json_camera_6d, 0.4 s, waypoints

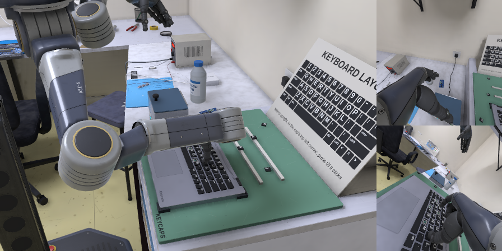R 37 62 954, -5 69 73, -21 -72 67, 47, tips 16 5 123, 15 90 125, 7 43 74, -10 40 66, -21 39 58. L -102 -338 1163, 35 92 14, -65 35 -67, 96, tips 15 12 123, 21 -106 124, 4 -106 125, -13 -107 122, -28 -104 102. Base. Camera 607, 0 -85 -53
{"right": {"position": [0.037, 0.062, 0.954], "rotation": [-0.977, 0.120, -0.176, -0.208, -0.717, 0.666], "gripper": 0.047, "thumb": [0.016, 0.005, 0.123], "index": [0.015, 0.090, 0.125], "middle": [0.007, 0.043, 0.074], "ring": [-0.010, 0.040, 0.066], "little": [-0.021, 0.039, 0.058]}, "left": {"position": [-0.102, -0.338, 1.163], "rotation": [0.672, -0.145, -0.726, -0.650, 0.354, -0.673], "gripper": 0.096, "thumb": [0.015, 0.012, 0.123], "index": [0.021, -0.106, 0.124], "middle": [0.004, -0.106, 0.125], "ring": [-0.013, -0.107, 0.122], "little": [-0.028, -0.104, 0.102]}, "base": [0.000, 0.000, 0.000]}

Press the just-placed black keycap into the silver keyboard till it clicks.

{"right": {"position": [0.036, 0.076, 0.963], "rotation": [-0.977, 0.119, -0.177, -0.208, -0.716, 0.666], "gripper": 0.048, "thumb": [0.015, 0.003, 0.124], "index": [0.015, 0.090, 0.125], "middle": [0.007, 0.043, 0.074], "ring": [-0.010, 0.040, 0.065], "little": [-0.021, 0.040, 0.059]}, "left": {"position": [-0.103, -0.338, 1.163], "rotation": [0.673, -0.145, -0.725, -0.649, 0.353, -0.673], "gripper": 0.096, "thumb": [0.015, 0.012, 0.123], "index": [0.021, -0.106, 0.124], "middle": [0.004, -0.106, 0.125], "ring": [-0.013, -0.107, 0.122], "little": [-0.028, -0.104, 0.102]}, "base": [0.000, 0.000, 0.000]}
